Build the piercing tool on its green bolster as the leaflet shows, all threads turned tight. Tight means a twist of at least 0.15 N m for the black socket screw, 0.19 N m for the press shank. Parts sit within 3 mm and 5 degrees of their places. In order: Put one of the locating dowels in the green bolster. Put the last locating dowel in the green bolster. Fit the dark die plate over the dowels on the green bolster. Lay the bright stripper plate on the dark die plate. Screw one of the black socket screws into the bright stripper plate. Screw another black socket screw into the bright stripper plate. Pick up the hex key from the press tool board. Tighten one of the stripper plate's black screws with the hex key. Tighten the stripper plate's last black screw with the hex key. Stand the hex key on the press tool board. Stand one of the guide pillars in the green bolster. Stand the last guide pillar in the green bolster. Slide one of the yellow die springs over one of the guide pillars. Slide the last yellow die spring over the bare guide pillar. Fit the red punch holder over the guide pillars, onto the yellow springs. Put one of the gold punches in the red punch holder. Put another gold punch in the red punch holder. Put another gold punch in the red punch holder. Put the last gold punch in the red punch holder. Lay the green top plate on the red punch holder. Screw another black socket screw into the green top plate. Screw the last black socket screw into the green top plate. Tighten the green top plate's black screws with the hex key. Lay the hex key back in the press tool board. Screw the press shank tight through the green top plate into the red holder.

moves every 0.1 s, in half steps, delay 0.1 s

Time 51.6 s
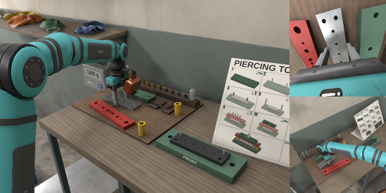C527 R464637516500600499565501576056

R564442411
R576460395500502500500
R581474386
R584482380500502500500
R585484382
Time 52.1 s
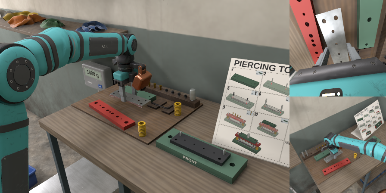C527 R478628498499600500565500576056

R587486380
R586488380499502498500
R586488380
R586488380
R584486381499502498500
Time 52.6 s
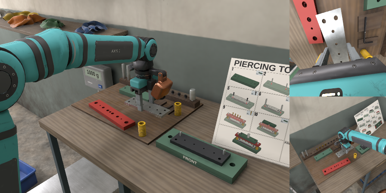C527 R496627473499600500566500575056

R584488381
R585486382
R586488380499502499500
R586488380
R584490381
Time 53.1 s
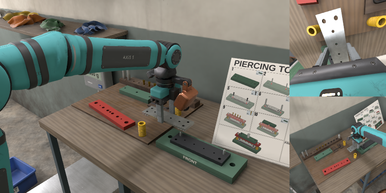C527 R514625448499600500567500574056

R584492384499502499500
R576496393
R565500408
R547506433
R530508456
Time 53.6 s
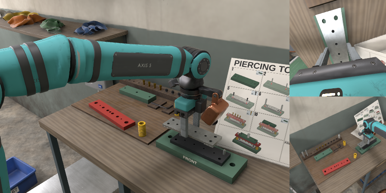C527 R530625426499600500568500574056

R515506475
hold
hold
hold
hold
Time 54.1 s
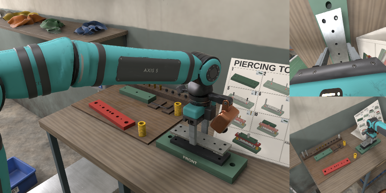C527 R533627422500600499568501574056

R497502500
R497510500
R497518500
R499520499
R499520499
R499518499
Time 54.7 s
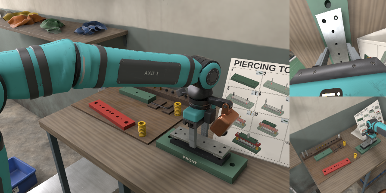C527 R533631422500600499568501574056

R497512500
hold
hold
hold
R499498499500502500512
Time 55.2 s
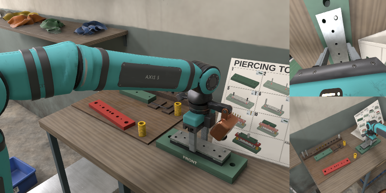C527 R533634422500600500568500574056

hold
hold
hold
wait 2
R497482500
R496462501500496500500
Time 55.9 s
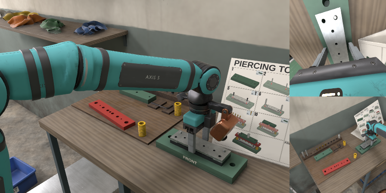C527 R533633422500600500568501573068

R497434514500486500500
R497418530500472500500
R498420555500450500500
R499432575500432500494
R500450590500418500500
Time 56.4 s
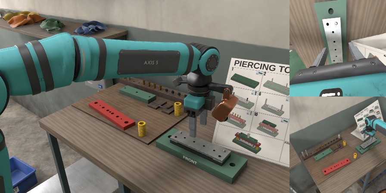C527 R533619430500600499548501588062

R500464596500414500495
R500474597502412499500
R500480597502412501496
R500480597502412502500
R499482596502412500495
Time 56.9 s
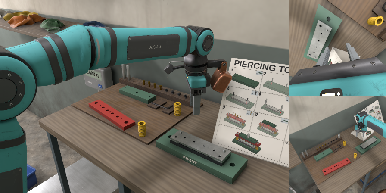C527 R534613450500600499486501599053

R499482597502412500500
R499480597500414500496
R500482598500414500500
R500482597500412500496
R499482597503412500500
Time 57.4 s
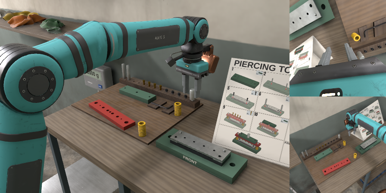C527 R534610471500600499430501571040

R501482596503412500495
R500480597503412500500
R502482597500412500496
R498490597500412500500
R500502596500414500495
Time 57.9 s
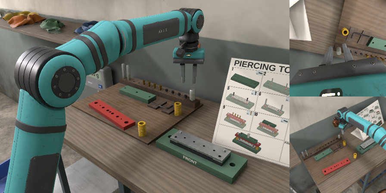C527 R535607491500600499401500515031

R500532593500416500500
R500560586500422500496
R499582564500442500500
R497586540502462500500
R498572518
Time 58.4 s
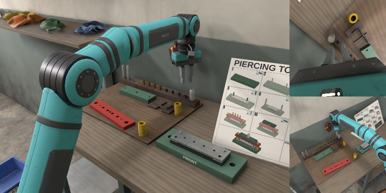C527 R535619508500600499406500465022

R497552508502492501500
R497528503
R497512501
hold
hold
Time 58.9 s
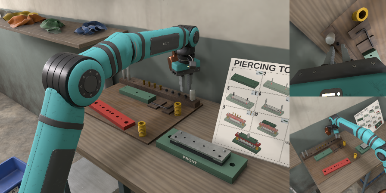C527 R535626509500600500408500462022

hold
R497514497
R497530497
R497538497
R496532498
R496520498
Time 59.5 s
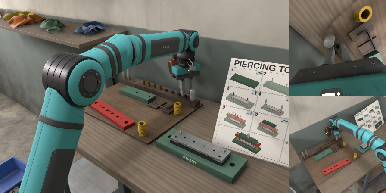C527 R535632508500600500407500462022

hold
hold
R498498499500500500478
hold
hold
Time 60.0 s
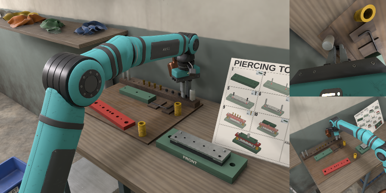C527 R535633508500600500407500462012

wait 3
R498486499
R498472499
R498454499
R498438499
R497416497
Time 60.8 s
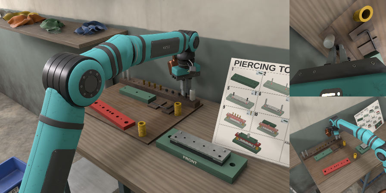C527 R535629508500600500407500462011

R499400493500498500500
R501396466500488500500
R503410434500476500500
R507442403501464498500
R509474384501456498500
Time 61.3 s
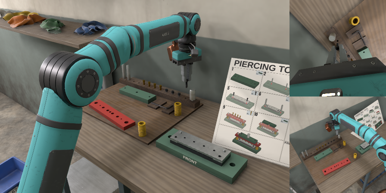C527 R536610502500600500411500455011

R510498378498452499500
R511508374498452499500
R510510373498452499500
R510510372500452500500
R510508371500452500500
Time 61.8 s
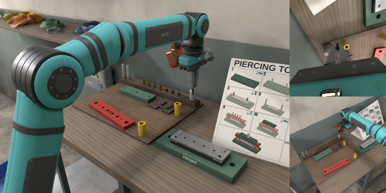C527 R539610476500600501432501427011

R510510372498452501500
R509510373497450500500
R510510372497450499500
R509508372499452498500
R510508372499452498500
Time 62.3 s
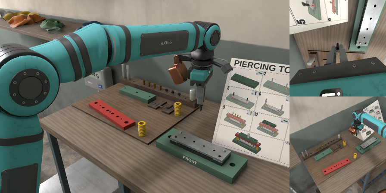C527 R541613450500600500462500408011

R510508372500452500500
R510510372498452501500
R511512373498452500500
R510512375498452498500
R510516387498456498500
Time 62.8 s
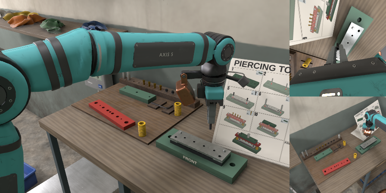C527 R544616423500600501496501400011

R506518402498464498500
R505520428498474500500
R502518452500482500500
R500510474
hold
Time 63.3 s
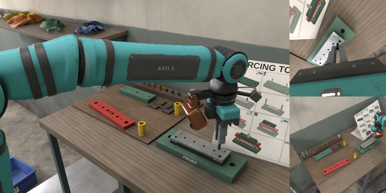C527 R545620406500600501519501402011

hold
hold
R500510500
R500520500
R498532500
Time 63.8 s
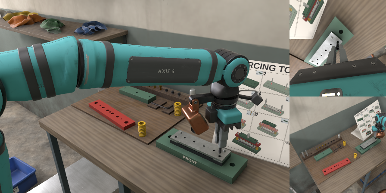C527 R546622406500600501520501402011

R498538500
R496538497
R498534498
R498522498
R496510499
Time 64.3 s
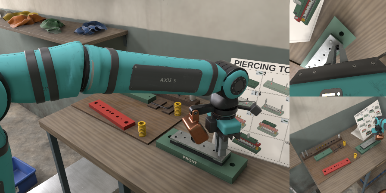C527 R546630406500600500520501402011

hold
R498500500
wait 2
R498500500500546500500
R498500500500592500500
R498500500500628500500
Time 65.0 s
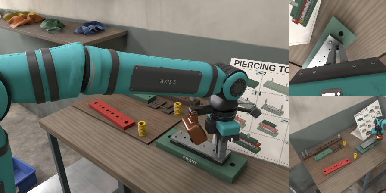C527 R546630406500600500499500400011

R498500498500640500500
R498500498500642500500
R499500498500644500500
R499500498500644500500
R499500499500644500500
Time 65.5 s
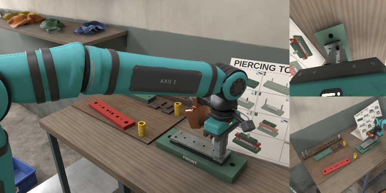C527 R546630406500600500414500449011

R498500499500644500500
R498500499500644500500
R498500500500644498500
R498500498500644498500
R498500499499644498500
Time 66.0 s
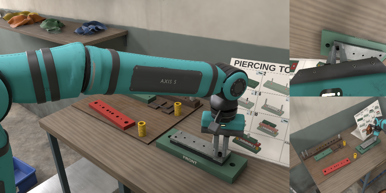C527 R546630406500600500412500548011

R499500498500644500500
R499500498500644500500
R498500499500644500500
R498500499498644499500
R498500500498644500500
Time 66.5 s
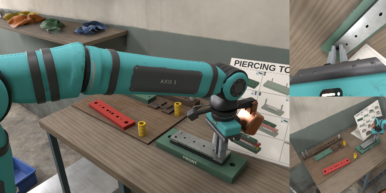C527 R546630406500600500497500600011

R498500500500644500500
R498500498500644500500
R497500499500644500500
R499500498500644500500
R499500499500644500500
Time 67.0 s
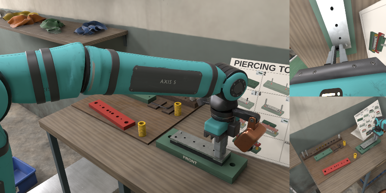C527 R546630406500600500584500554011

R498500499500644500500
R498500499500644500500
R498500500500646500500
R498500500500646502500
R498500501501636502500
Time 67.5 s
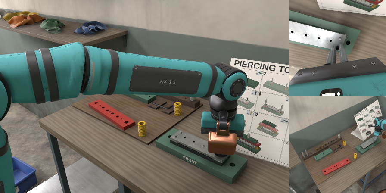C527 R546630406500600500589500454011

R500500500500598500500
hold
hold
hold
hold
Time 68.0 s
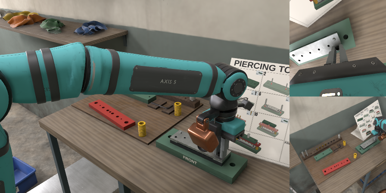C527 R546630406500600500562500421011

hold
R498500499501502498510
R498500499501502498507
hold
R497496500500500500500
R497496500500474500500
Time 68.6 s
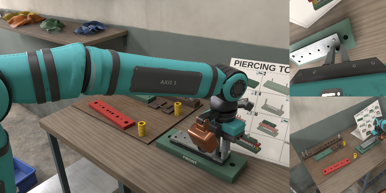C527 R546631406500600500561500421018

R497496500500430500500
R498496499500390500500
R499496499500368500500
R499496498500360500500
R497498499500356500500
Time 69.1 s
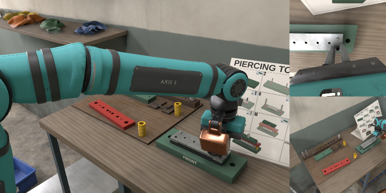C527 R546631406500600500595500470018

R498498498500356500500
R496498500500356500500
R498496500500358498500
R496496498501358498500
R497496498501356498500
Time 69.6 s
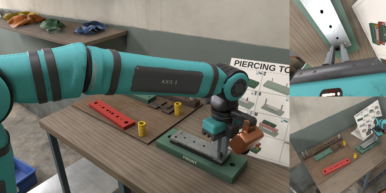C527 R546631406499600500574501568018

R497496500500356500500
R497496499500356500500
R497496499500358500500
R498498498500358500500
R498498498500356500500
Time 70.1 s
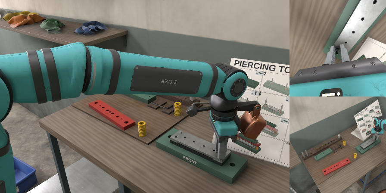C527 R546630406500600499479501598018

R498498499502356501500
R498496499502356501500
R499496499500358500500
R499496498502358499500
R497496499500356500500
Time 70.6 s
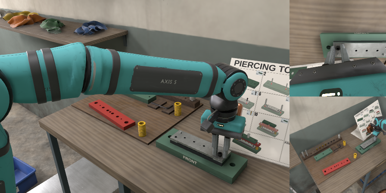C527 R546630406500600499405500531018

R498496498500356500500
R498496500500356500500
R498498500500358500500
R498498499500358500500
R498498499500356500500
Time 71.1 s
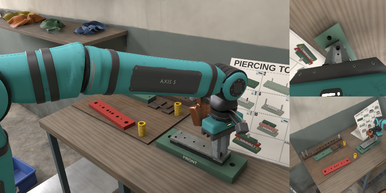C527 R546630406500600500425500433018

R497496500500356500500
R497496499500356500500
R497496499500382500500
R498496498500426500500
R498498500
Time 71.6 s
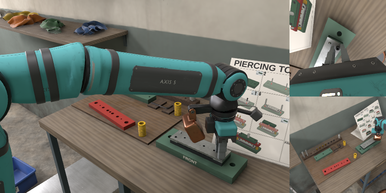C527 R546630406500600501513501401018

hold
R498498500498498500482
hold
hold
hold
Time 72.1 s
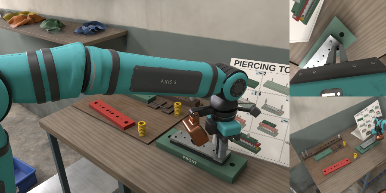C527 R546630406500600500522500402012

R498496500500526500500
R498496500500570500500
R498496500500610500500
R498496500500632500500
R498496500500640500500
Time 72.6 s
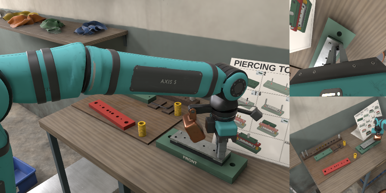C527 R546630406500600500481500402012

R498496499502642499500
R497496499502644499500
R497496500502644499500
R497496500501644498500
R497496501501644498500
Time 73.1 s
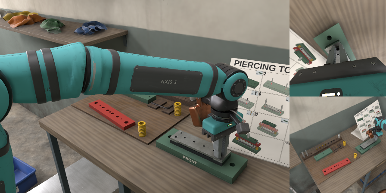C527 R546630405500600500406500467012

R498496500500644498500
R500496500500642498500
R500496500500642498500
R500496500499642498500
R500496500499644498500
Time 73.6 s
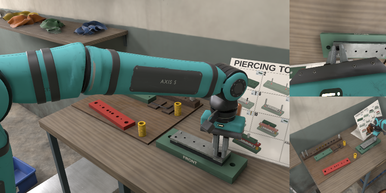C527 R545631405499600500424500565012

R500496500501644499500
R500496500501644498500
R500496500501644498500
R500496500498644498500
R500496500498644498500
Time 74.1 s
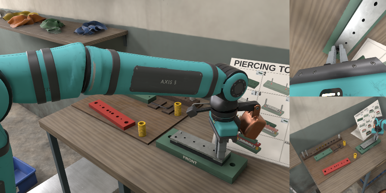C527 R545631406499600500518500598012

R500496500499642498500
R499496498500642500500
R499496498500642500500
R500496497500644500500
R499496497500644500500
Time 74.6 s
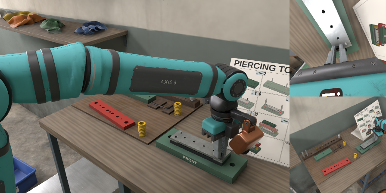C527 R546631406500600500594500535012

R499496498500644500500
R498496498500644500500
R498496498500644500500
R499496498500618500500
R499496498500574500500
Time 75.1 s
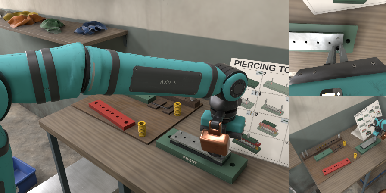C527 R546631406500600500577500436012

hold
hold
hold
hold
R498496499500500500510
